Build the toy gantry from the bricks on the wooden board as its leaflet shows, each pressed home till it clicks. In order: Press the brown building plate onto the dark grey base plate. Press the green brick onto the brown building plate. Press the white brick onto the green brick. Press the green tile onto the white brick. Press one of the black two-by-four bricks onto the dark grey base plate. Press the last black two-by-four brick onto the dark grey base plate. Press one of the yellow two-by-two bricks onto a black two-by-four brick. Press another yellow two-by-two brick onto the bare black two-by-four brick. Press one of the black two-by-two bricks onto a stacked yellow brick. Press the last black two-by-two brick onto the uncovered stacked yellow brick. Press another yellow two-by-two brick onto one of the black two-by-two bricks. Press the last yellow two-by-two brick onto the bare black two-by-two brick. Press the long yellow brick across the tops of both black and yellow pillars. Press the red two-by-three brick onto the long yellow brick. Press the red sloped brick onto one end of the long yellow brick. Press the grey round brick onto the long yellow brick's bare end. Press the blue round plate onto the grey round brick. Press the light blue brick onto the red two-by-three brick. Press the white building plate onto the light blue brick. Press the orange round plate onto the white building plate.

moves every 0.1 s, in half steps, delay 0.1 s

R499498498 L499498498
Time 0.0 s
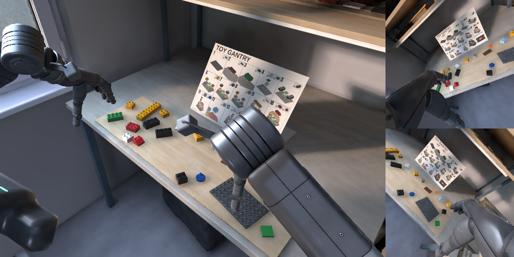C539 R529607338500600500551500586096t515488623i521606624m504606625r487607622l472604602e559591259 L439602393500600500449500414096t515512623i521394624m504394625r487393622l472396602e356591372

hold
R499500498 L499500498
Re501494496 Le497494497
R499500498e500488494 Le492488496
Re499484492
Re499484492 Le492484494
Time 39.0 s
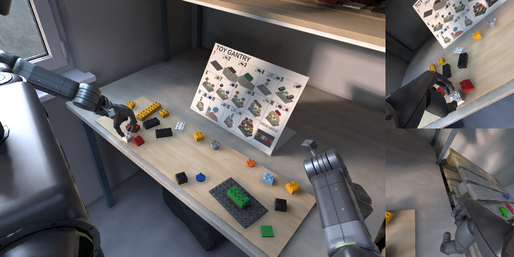C539 R597656354501600501599499513027t516518606i516575607m506544574r490540566l478539560e551597274 L438666449500600500435500424019t515471624i524435625m506438625r490460566l479461560e355577421

Lt500496500i500504500m500505500
Lt500496500i500504500m500505500
Lt500496500i500504500m500505500
Lt500496500i500504500m500505500
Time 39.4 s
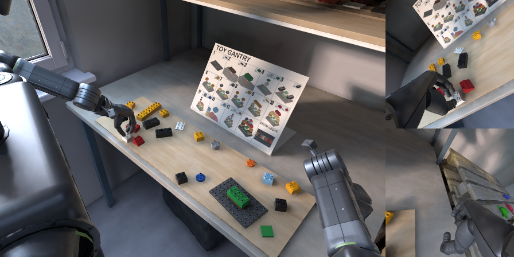C539 R597656354501600501599499513027t516518606i516575607m506544574r490540566l478539560e551597274 L438666449500600500435500424009t515466624i524440625m506445625r490460566l479461560e355577421

Lt500496500i500504500m500504500
Lt500496500i500504500
Lt500496500i500505500
Lt500496500i500505500
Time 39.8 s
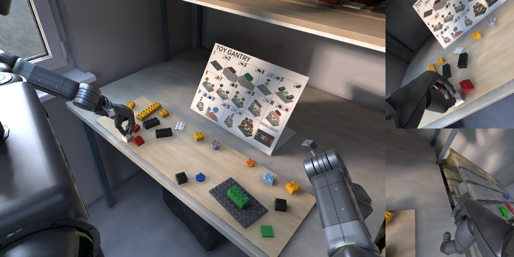C539 R597656354501600501599499513027t516518606i516575607m506544574r490540566l478539560e551597274 L438666449500600500435500424000t515462624i524445625m506449625r490460566l479461560e355577421

Lt500498500i500502500m500501500
Lt500495498i499502499m500503498r500500499l500500499
Lt501490496i499504498m500505497r500500497l500500497
L501498497t501486494i498506497m499507496l501500497
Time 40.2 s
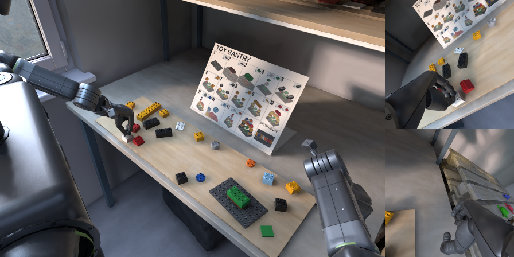C539 R597656354501600501599499513027t516518606i516575607m506544574r490540566l478539560e551597274 L438666449500600500435500424000t515459624i523448625m506450625r490460566l479461559e355577421

Lt500495498i500502499m500503499r500500497l501499497
L501498496t500498500i500501500m500501500r500500497l501499498
Lr500500497l500500498
Lr500499498l500499498
hold
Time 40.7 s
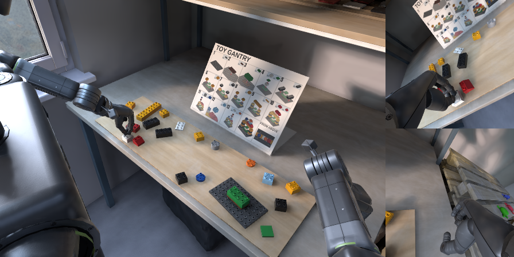C539 R597656354501600501599499513027t516518606i516575607m506544574r490540566l478539560e551597274 L439666448500600500435500424000t516458624i524448625m507450625r490460561l479460555e355577421

L501498497l500499500
Ll500500501
L501500497
L501502497
L501506497
L499508498
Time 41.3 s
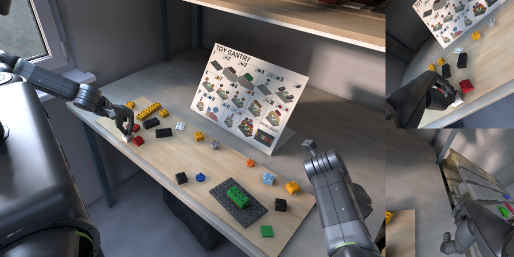C539 R597656354501600501599499513027t516518606i516575607m506544574r490540566l478539560e551597274 L439666448500600500435500424000t516458624i524448625m507450625r490459560l479459555e356577421

L499498498t500494498i499502499m499503499
Lt501489496i499505498m499505497l500500499
Lt501487495i498506498m499507497r500499498l500500498
Lr500499497
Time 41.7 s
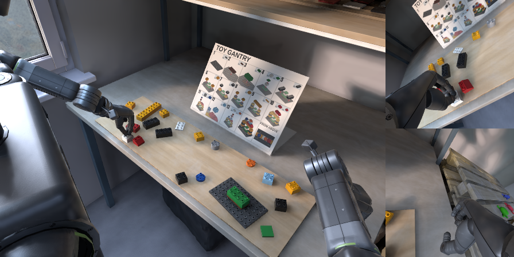C539 R597656354501600501599499513027t516518606i516575607m506544574r490540566l478539560e551597274 L439667448500600500435500424000t515457624i524449625m506450625r490459560l479459555e356577422

Lm500506497l500499498
Lr499499498l500499498
Li499506497r499499498
L497498492t500496499i500502499m500501499r500499498l500499498
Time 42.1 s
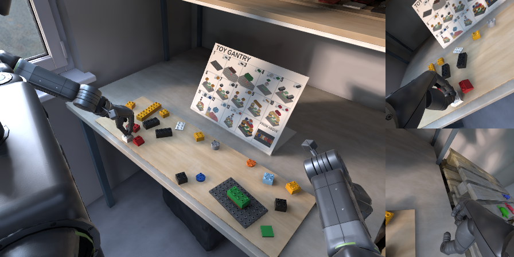C539 R597656354501600501599499513027t516518606i516575607m506544574r490540566l478539560e551597274 L439667448500600500435500424000t516457624i523449625m507451625r490458557l478458552e356577422

L495500485t500498499i500501499m499500499r500500499l501500500
L496500480t500498499i500501500r500501502l501501502
L496500480t500494497i499503499m499503498r500501503
L497500484t500494498m500506499
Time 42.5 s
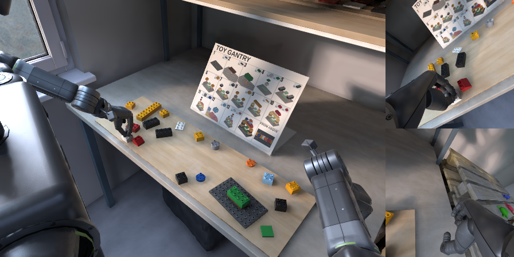C539 R597656354501600501599499513027t516518606i516575607m506544574r490540566l478539560e551597274 L438666446500600500435500424000t515457624i524449625m506450625r490458558l479459553e355577421

Lr500500502l500501502
Lm500503499
Lt500493498i499504499m500502498l500500501
Lt500491497i499504498m500503497r500500499l500500499
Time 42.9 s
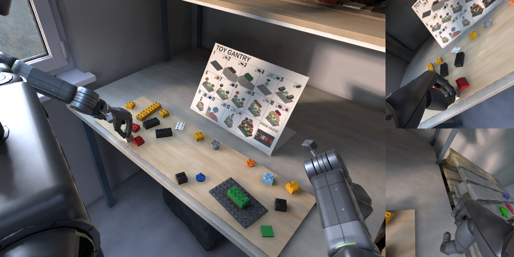C539 R597656354501600501599499513027t516518606i516575607m506544574r490540566l478539560e551597274 L438667445500600500435500424000t516457624i524448625m506451625r490458560l478460554e355577420

Lt500491497i499505498
L501494497t500494498i499502499m500501499
L501486497t500509500i501490501m500487501r500500502l501500502
L502480499t499526501i501476502m500478502r500501505l501502503
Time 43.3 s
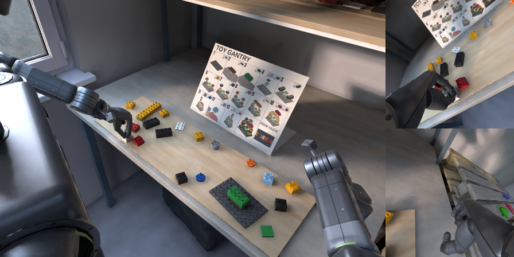C539 R597656354501600501599499513027t516518606i516575607m506544574r490540566l478539560e551597274 L438667445500600500435500424000t516457624i524448625m507450625r490458559l478460553e355577420

L501480504t499531501i500474500m501472501r500501504l501501506
L499486504i499480499m499479500
L501492502r500500502
Lr500500502l500500501
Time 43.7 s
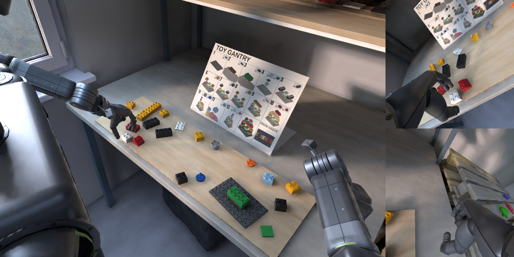C539 R597656354501600501599499513027t516518606i516575607m506544574r490540566l478539560e551597274 L438664446500600500435500424050t515486625i524421626m507421626r490459563l479461559e353576419

Lt500501500m500499500r500500502
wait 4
L503496495
hold
hold
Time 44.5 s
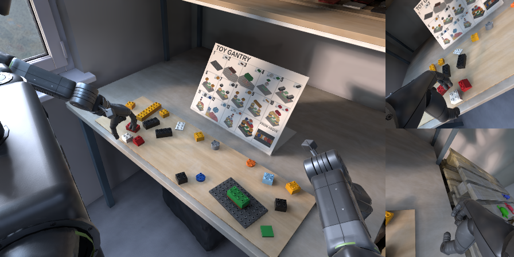C539 R597656354501600501599499513027t516518606i516575607m506544574r490540566l478539560e551597274 L438663446500600500435500424054t515488624i524419625m506419626r490459565l479461560e353576419

hold
L503494503500504500500t500495500i500505500m500505500
L504490507502508499500
L505496509502508499500t500495500i500505500m500505500
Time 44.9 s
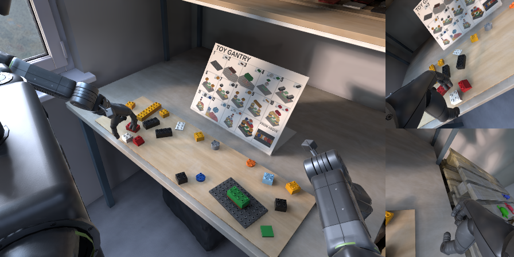C539 R597656354501600501599499513027t516518606i516575607m506544574r490540566l478539560e551597274 L439663446500600500433500426047t515485625i524423625m506423626r490459565l479461560e353576419

L503504508500508500500t500496500i500504500m500504500
Lt500496500i500502500
L502500499t500499500m500501500
L501498497t500497500i500502500m500502500
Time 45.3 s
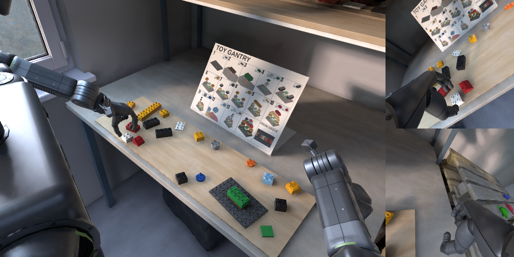C539 R597656354501600501599499513027t516518606i516575607m506544574r490540566l478539560e551597274 L439663448500600500430500428039t515481625i524426625m506426626r490459565l479461560e354576420

Lt500499500i500501500m500500499
Lm500499500
L499504498t500501500i500499500m500499500
L499518498501502502500
L499526498
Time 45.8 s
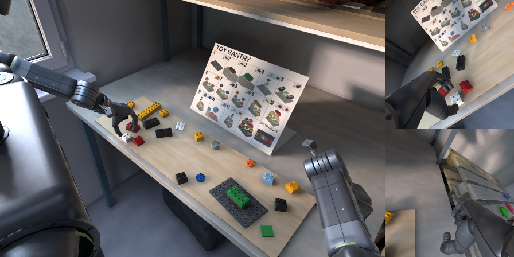C539 R597656354501600501599499513027t516518606i516575607m506544574r490540566l478539560e551597274 L439664448500600500430500428038t515480625i524427625m506426625r490459565l479461560e354576420

L499526498500500500500
L499520498
L499514498
L501506497
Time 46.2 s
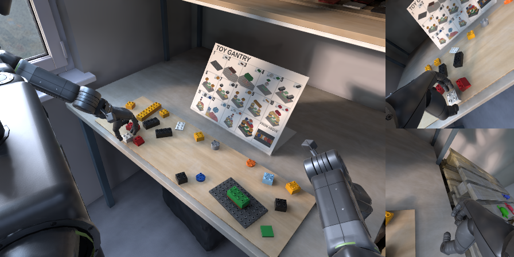C539 R597656354501600501599499513027t516518606i516575607m506544574r490540566l478539560e551597274 L439669448500600500430500429039t515480625i524426625m506426625r490459565l479461560e357576422

L501502497
hold
hold
hold
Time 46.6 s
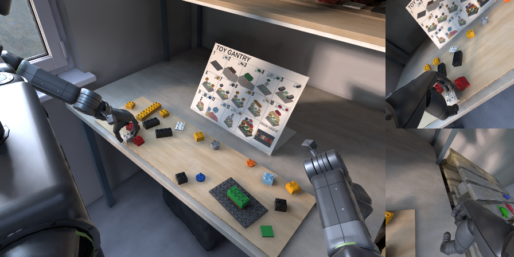C539 R597656354501600501599499513027t516518606i516575607m506544574r490540566l478539560e551597274 L439671448500600500430500429039t515480625i524426625m506426625r490459565l479461560e357577423

Lt500494500i500505500m500505500
hold
Li500505500m500505500
Lt500495500i500505500m500505500
Lt500500499i500502500m500502500
Lt501491498i499504499m500504499l500500499
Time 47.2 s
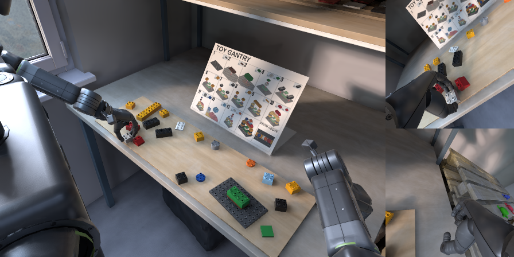C539 R597656354501600501599499513027t516518606i516575607m506544574r490540566l478539560e551597274 L439670448500600500430500429029t515476625i524431626m506431626r490459565l479461560e357577423

Lt501481495i499507498m500507497r500500497l501500497
Lt502474492i499511497m500511495
L501490497i499511497r500500497
L503476495i498512496m499512495r500500497l501500497
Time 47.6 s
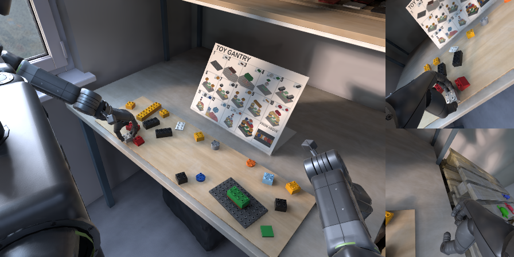C539 R597656354501600501599499513027t516518606i516575607m506544574r490540566l478539560e551597274 L439670448500600500430500429026t515473624i524432625m506432625r490459563l479461557e357577423

L515462487m499512496
L536456469500502500500r500500497
L561458454i499512497r500500497l500500498
L580466442500502500500
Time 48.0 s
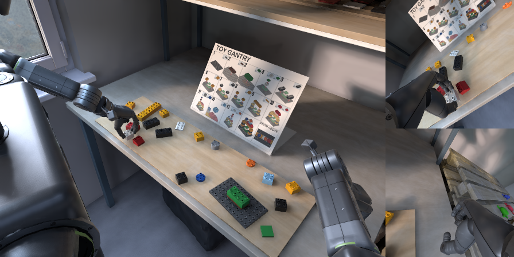C539 R596655354501600501599499513027t516518606i516575607m506544574r490540566l478539560e551597274 L443663444500600500429500429026t515473624i523432625m506432625r490460560l480461554e358576424

L590476434501504502500
L594484428r499499498l500499499
L593490431500504500500e612510557
L592490429500504500500e623506552
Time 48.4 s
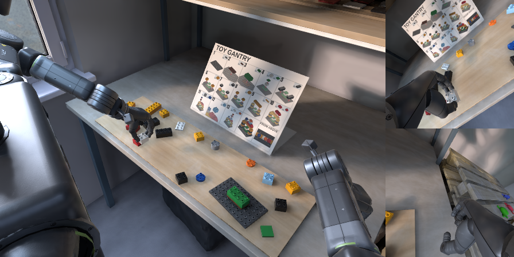C539 R597656354501600501599499513027t516518606i516575607m506544574r490540566l478539560e551597274 L459659433499600500428500430026t515473624i524432625m506432625r490459558l479461553e371578432

L591490432500506500500r500499499l500499499
L590492430
L590492430500504500500
L590490430500504500500r500499499l500499499e633508508
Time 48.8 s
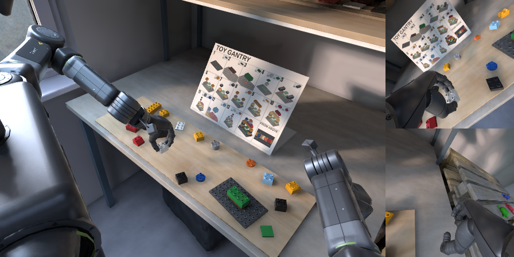C539 R597656354501600501599499513027t516518606i516575607m506544574r490540566l478539560e551597274 L478658419499600500426500433026t515473624i524432625m506432625r490458557l478459552e397580441

L590490430500506500500e632506496
L590490430e628506487
L590490430501504497500e625508475
L591492432501504497500e616506470
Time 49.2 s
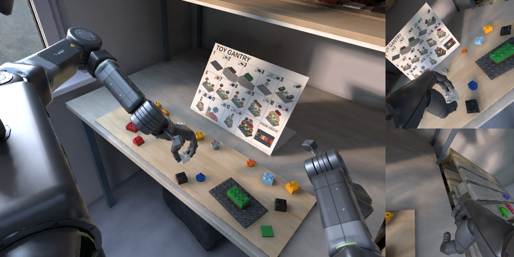C539 R597656354501600501599499513027t516518606i516575607m506544574r490540566l478539560e551597274 L499656404499600500424499435026t515473624i524432625m506432625r490458556l478458551e430582439

L591492432500504500500
L591492432500504500500
L591494432500504500500
L591496432499504498500e593504444
